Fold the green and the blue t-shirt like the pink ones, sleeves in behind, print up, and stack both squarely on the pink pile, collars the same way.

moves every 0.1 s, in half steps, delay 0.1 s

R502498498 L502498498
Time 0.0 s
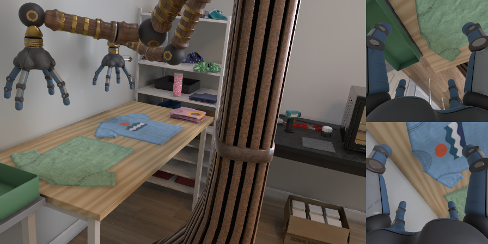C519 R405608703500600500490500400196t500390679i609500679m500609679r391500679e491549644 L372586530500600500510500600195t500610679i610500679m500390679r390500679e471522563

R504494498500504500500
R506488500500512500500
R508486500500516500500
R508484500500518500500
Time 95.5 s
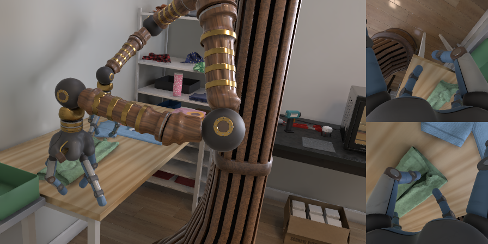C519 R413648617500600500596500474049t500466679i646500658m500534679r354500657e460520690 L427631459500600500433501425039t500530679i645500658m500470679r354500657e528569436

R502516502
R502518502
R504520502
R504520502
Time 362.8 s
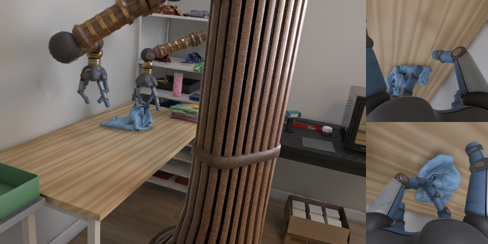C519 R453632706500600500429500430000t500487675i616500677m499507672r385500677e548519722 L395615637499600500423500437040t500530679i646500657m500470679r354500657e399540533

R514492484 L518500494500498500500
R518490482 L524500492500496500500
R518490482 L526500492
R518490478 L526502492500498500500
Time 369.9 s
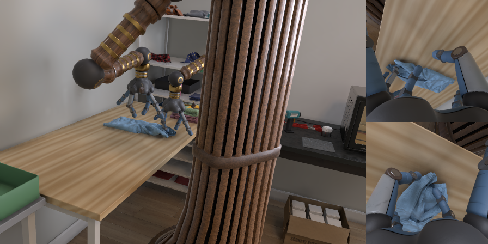C519 R495655672500600500429500430047t500467679i646500658m500533679r354500658e572535721 L453623629499600500442500419041t500531679i646500657m500470679r354500657e419561531

hold
Rt500501500m500498500
R502492498t500503499i499500500m500496499r501500500
R502484498500498502500t500501500i500500499m500498500r500500499
R502478500t500503499i499500500m500496499r500500499
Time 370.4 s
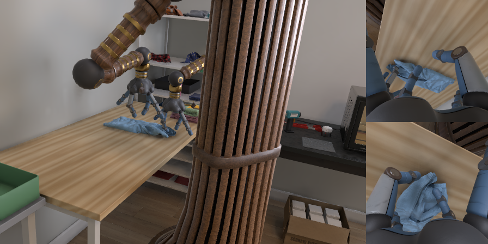C519 R495655672500600500429500430047t500467679i645500658m500533678r355500658e572535721 L453624629499600500442500419041t500531679i646500657m500470679r354500657e419561531

R502478500500498500500t500500501i502500499m500501501r498500499
R502476500
R504474500500496500500
R504474504m500501500
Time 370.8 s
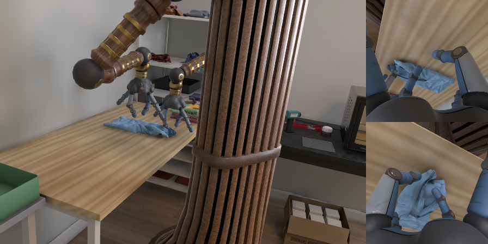C519 R495650672500600500430500429045t500468679i647500657m500532679r353500657e573532723 L453624629499600500442500419041t500531679i646500657m500470679r354500657e419561531

R504474504500498500500
R506474506500496500500
R506474510
R506476512500498500500e500474512
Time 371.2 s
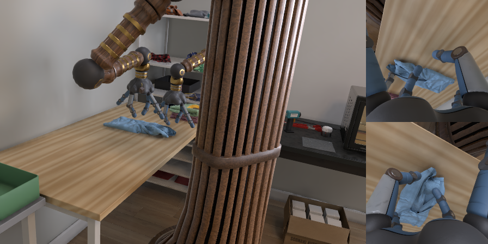C519 R496644673499600500432500427046t500468679i646500657m500533679r354500657e574528725 L453624629499600500442500419041t500531679i646500657m500470679r354500657e419561531

R508478512500498500500e502474512
R508478514500496500500e506480510
R508478516
R508480516500498500500
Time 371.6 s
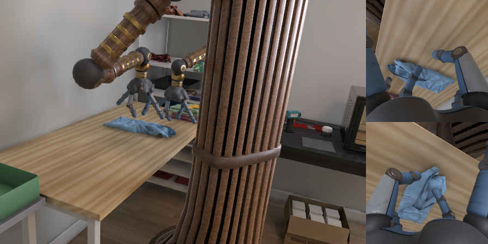C519 R497639676499600500433500425046t500468679i646500657m500533679r354500657e576523728 L453624629499600500441499419041t500531679i646500657m500470679r354500657e419561531

R508482514500498500500
R508486512
R506488510500498500500
R504492506
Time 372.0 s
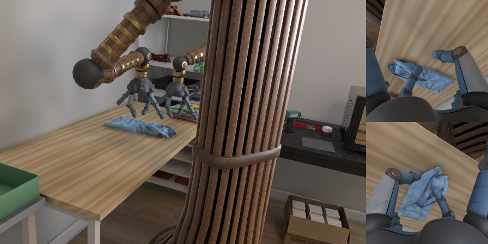C519 R498636680499600500434500424046t500468679i646500657m500533679r354500657e578520729 L453623629499600500442500419041t500531679i646500657m500470679r354500657e419561531

hold
hold
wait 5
R502506494t500506500m500495500
R502512488m500490500
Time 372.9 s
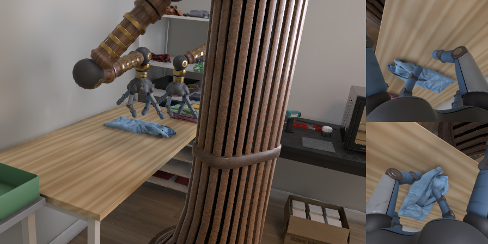C519 R499635681499600500435500424046t500468679i646500657m500533679r354500657e579519730 L453623629499600500441499419041t500531679i646500657m500470679r354500657e419561531

R502514486t500506500m500495500
R502514486t500505500m500495500
R502516484t500503499m500497499
R502516482t500508496i497500503m500489495r503500503
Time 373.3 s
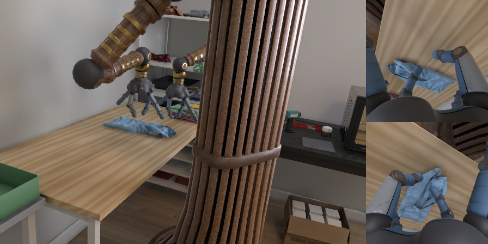C519 R499637678499600500435500424033t500474679i646500657m500526679r354500657e578522729 L453623629499600500442499419041t500531679i646500657m500470679r354500657e419561531

R502518484t500502499i499500500m500498499r501500500
R502520484t500506498i498500502m500493497r502500502
R502520482t500507497i494500505m500490495r506500505
R504520484t500498501i502500498m500503502r498500498
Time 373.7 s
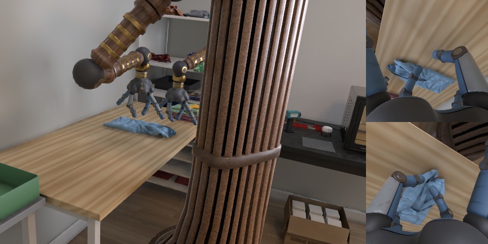C519 R499642675499600500435500424021t500479677i644500659m500520676r356500659e576525727 L453623629499600500442499419041t500531679i646500657m500470679r354500657e419561531

R504522486t500495503i502500498r498500498
R502522486500500500500
R502522488
R502522492
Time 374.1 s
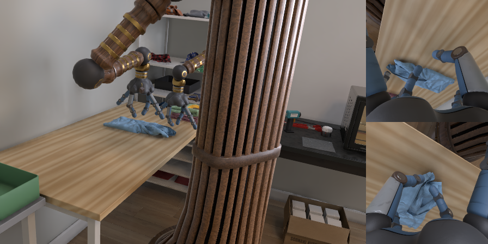C519 R499647671500600500435500424024t500478679i645500658m500522678r355500658e575529725 L453623629499600500442499419041t500531679i646500657m500470679r354500657e419561531

R502522492
R502520494e488508494
R502518496
R500518496
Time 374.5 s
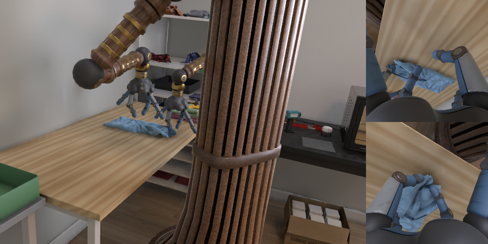C519 R499652670500600500435500424026t500477679i646500658m500523678r355500658e574532723 L453624629499600500442499419041t500531679i646500657m500470679r354500657e419561531

R500518496
R502514498
R502512500
R502512500
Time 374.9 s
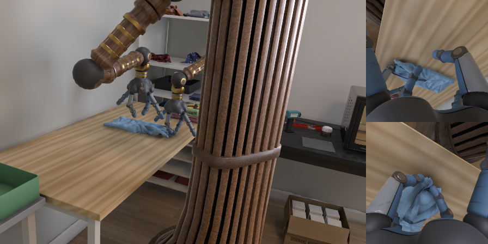C519 R499656669500600500435500424026t500477679i646500658m500523678r355500658e573534721 L453623629499600500442500419041t500531679i646500657m500470679r354500657e419561531

hold
hold
Rt500502500m500498501
Rt500504499i499500501m500497499r501500500
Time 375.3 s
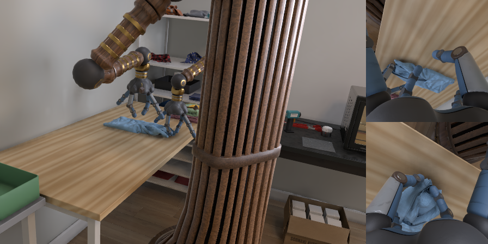C519 R499658669500600500435500424026t500477679i646500658m500523678r355500658e573535721 L453623629499600500441500419041t500531679i646500657m500470679r354500657e419561531

Rt500503500i501500500m500499500r499500500
Rt500503499m500497499
Rt500505497i496500503m500492496r502500503
Rt500502500i499500500m500497501r499500500
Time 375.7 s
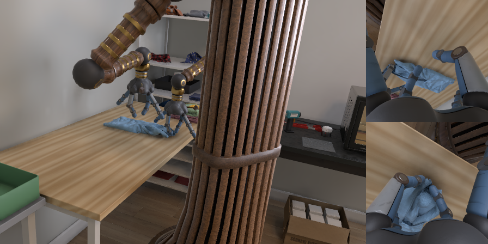C519 R499658669500600500435500424019t500481679i646500658m500520678r354500657e573535721 L453623629499600500442500419041t500531679i646500657m500470679r354500657e419561531

Rt500504498i500500499m500495497r502500502
Rt500509495i501500499m500489493r505500504
Rt500516491i497500502m500478486r508500507
Rt500515491i494500504m500479487r508500506
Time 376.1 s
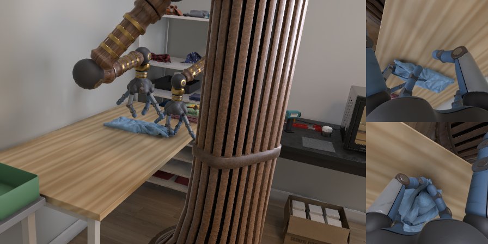C519 R499658669500600500435500424002t500489674i639500664m500511673r360500663e573535721 L453623629499600500442500419041t500531679i646500657m500470679r354500657e419561531

Rt500514492i494500504m500480487r506500504
Rt500514491i497500502m500480486r506500504
Rr508500505
Rt500515490i502500499m500479485r508500505
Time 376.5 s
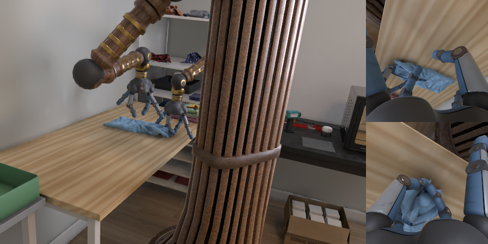C519 R499658669500600500435500424000t500490675i627500672m500510673r368500668e573535721 L453623629499600500442500419041t500531679i646500657m500470679r354500657e419561531

Rr508500505
Rr506500503
Rr505500502
hold
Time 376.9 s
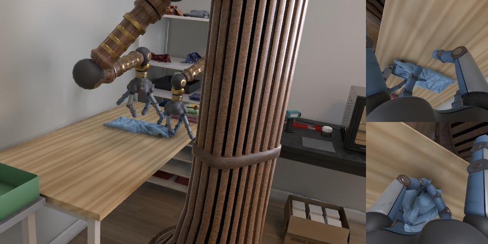C519 R499658669500600500435500424000t500490675i629500671m500510673r378500674e573535721 L453623629499600500442500419041t500531679i646500657m500470679r354500657e419561531

Rr504500502
Rr505500502
Rr505500502
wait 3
R502494500 L508500500500498500500e496498508
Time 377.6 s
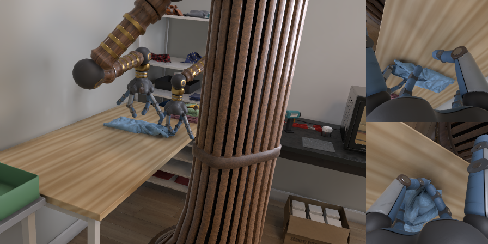C519 R499658669500600500435500424000t500490675i629500671m500510673r384500677e573535721 L453623629499600500442500419041t500531679i646500657m500470679r354500657e419561531

R502488502 L514502502500496500500e490494514
R502484504500502500500 L518504502500496500500e486494516
R500482504 L520504502500496500500e488496516
R500480504 L522504502500496500500e498502514
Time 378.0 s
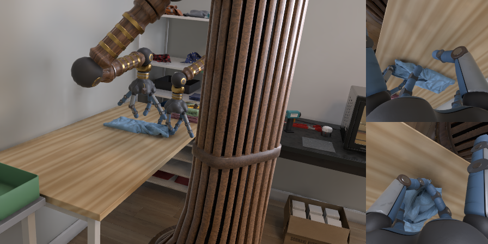C519 R499656670500600500434500425000t500490675i629500671m500510673r385500677e573534722 L456624629500600500444500417041t500531679i646500657m500470679r354500657e417560533

R502480506500502500500 L522504502500496500500
R504482508 L522506502500496500500
R502482510 L522506504500496500500
R502482512500502500500 L524506504500494500500
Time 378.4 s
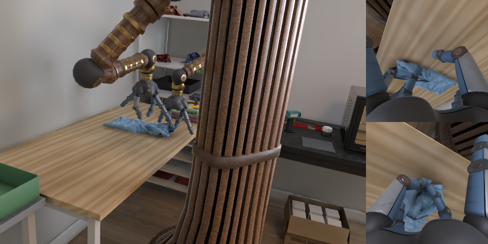C519 R499651672500600500434500425000t500490675i629500671m500510673r385500677e574532723 L460626630500600500446499416041t500531679i646500657m500470679r354500657e417561535

R502482514 L524506504500494500500
R502482516500502500500 L524506504500494500500
R504482518 L526508504500494500500
R504486522500502500500 L524508504500496500500
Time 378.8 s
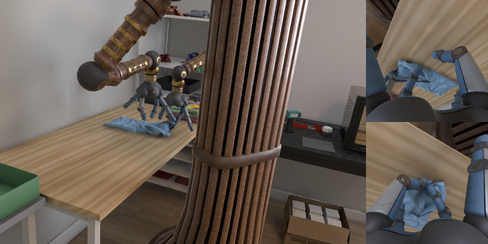C519 R499648675500600500433500426000t500490675i629500671m500510673r385500677e576529725 L465627631500600499450499413041t500531679i646500657m500470679r354500657e420564538

R504488524 L524508504500494500500
R504488524500502500500 L524508504502494500500
R504490524500502500500 L524508504502494500500
R504492526500502500500 L524508504500496500500e520518510
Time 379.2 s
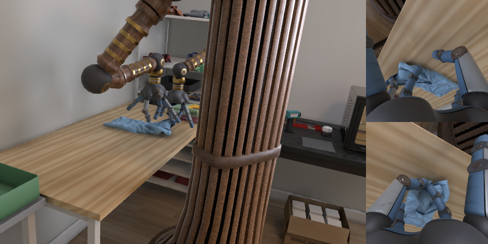C519 R499645681500600500432500427000t500490675i629500671m500510673r385500677e578526727 L470630633500600500454500411041t500531679i646500657m500470679r354500657e423567540

R504492526500502500500 L522508506500496500500
R504494524500502500500 L520508506500494500500
R504496522 L520510504500494500500
R504496522500502500500 L520510504500494500500
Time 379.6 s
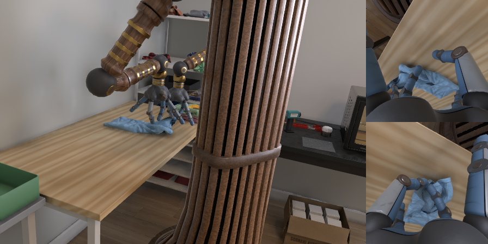C519 R500644687500600500431500428000t500490675i629500671m500510673r385500677e581523728 L475632634500600500458500409041t500531679i646500657m500470679r354500657e427570542

R502496524 L518508504500496500500
R502498522502502500500 L518508504500496500500
R502500520 L518508504500496500500e500502516
R504500518500502500500 L516508504500496500500e490496520
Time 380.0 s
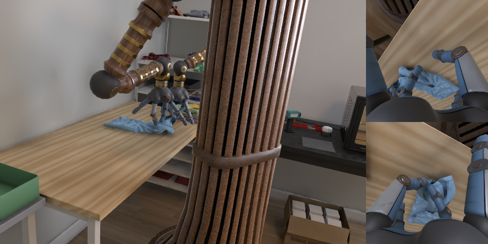C519 R500644692500600500430500429000t500490675i629500671m500510673r385500677e582522729 L479634635500600499461500408041t500531679i646500657m500470679r354500657e430572544

R502498516 L512508504500496500500e490496518
R502498514 L512506504502496500500e500502512
R502500512 L512504502502496500500
R502500506500502500500 L508502500
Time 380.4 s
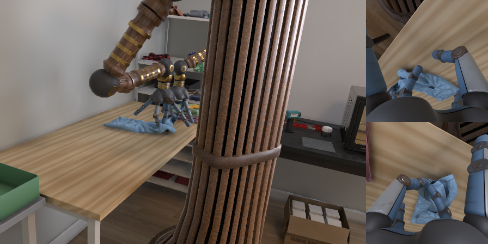C519 R500644696500600500429500429000t500490675i629500671m500510673r385500677e583521729 L481636637500600500464500407041t500531679i646500657m500470679r354500657e428572547

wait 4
L500500498
hold
L500500498
hold
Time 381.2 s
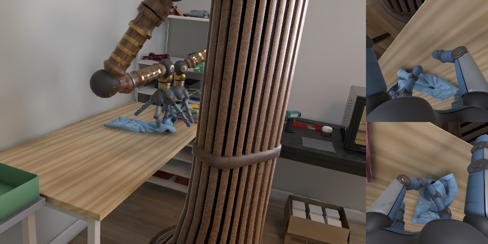C519 R500644696500600500429500430000t500490675i629500671m500510673r385500677e584521729 L482636637500600500465500406041t500531679i646500657m500470679r354500657e429572547

hold
R498492498 L502500496500498500500
R494484496e490488504 L504500496500494500500
R492480494 L506500498500492500500
R492478496 L504500498500492500500
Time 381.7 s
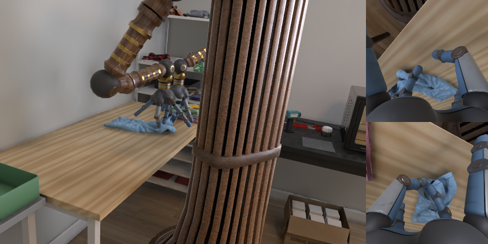C519 R499642696500600500428500430000t500490675i629500671m500510673r385500677e583520730 L482636636500600500468500405041t500531679i646500657m500470679r354500657e429572547

R492478496 L504500496500492500500
R490476496 L506498496500492500500
R490476494 L506500498500490502500e502504504
R490474494 L506500498500490502500e496500508
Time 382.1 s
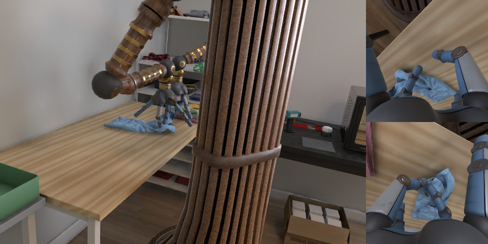C519 R497637695500600500429500430000t500490675i629500671m500510673r385500677e582517731 L483636636500600500473500404041t500531679i646500657m500470679r354500657e431573546

R488474496 L506500496500490500500e492496508
R486474496 L506500496500490500500e492496506
R484476496 L506500496500488500500e498500504
R484476496 L506500496500488500500
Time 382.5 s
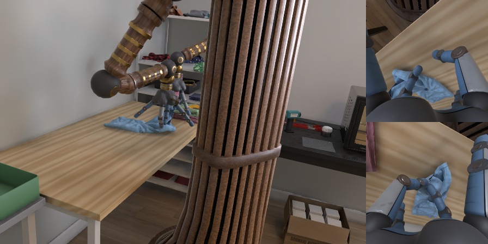C519 R494631694500600500428500430000t500490675i629500671m500510673r385500677e580515731 L484637636499600500482500402041t500531679i646500657m500470679r354500657e430572548

R484476496 L506500496500490500500
R482476496 L506500496500490500500e496498506
R480478496 L506500496500488500500e488494510
R480480496 L506500496500488500500e490496508
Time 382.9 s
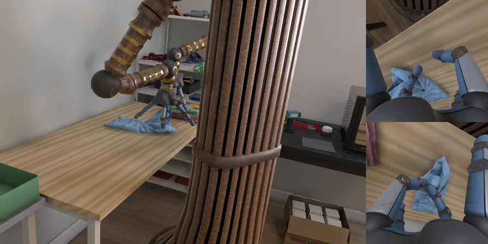C519 R490626694500600500429500430000t500490675i629500671m500510673r385500677e577513732 L485637635499600499491499400041t500531679i646500657m500470679r354500657e430572548

R480482498 L506500496500490500500
R480482498 L506500498500492500500
R482482498 L506500498500490500500
R482484498 L506500496500490500500
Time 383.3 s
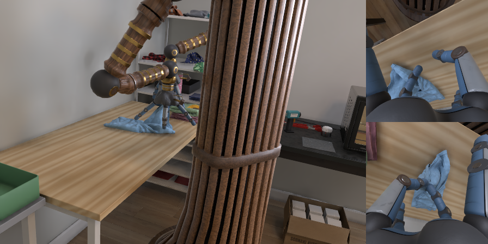C519 R485623693500600500429500430000t500490675i629500671m500510673r385500677e573511732 L486637635500600499499499400041t500531679i646500657m500470679r354500657e429572549

R482486498 L506500496500492500500e498500502
R484486498 L506500498500492500500e490496508
R486488498 L504500498500492500500e488494510
R488490498 L504500498500494500500e488494508
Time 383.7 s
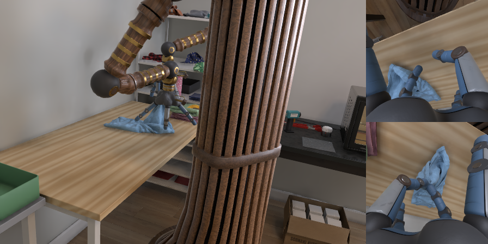C519 R481620693500600500429500430000t500490675i629500671m500510673r385500677e570510732 L487637635500600499506499400041t500531679i646500657m500470679r354500657e429572549

R492492498
R498496498
hold
hold
hold
